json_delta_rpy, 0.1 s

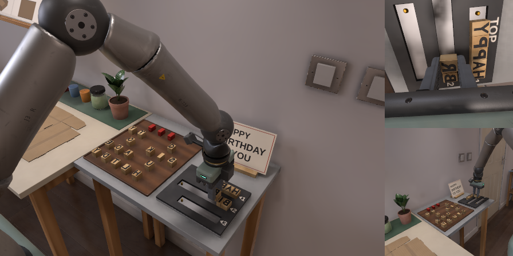R 526 -206 51, 8 0 -100, 100 0 8, 25. Base. Camera 15 -483 645, 68 48 -56, 58 -81 2

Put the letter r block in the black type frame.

{"arm": {"position": {"x": -0.7, "y": -0.6, "z": -4.2}, "rotation": {"roll": 0.0, "pitch": 0.4, "yaw": 0.0}, "grip": 0.00}}
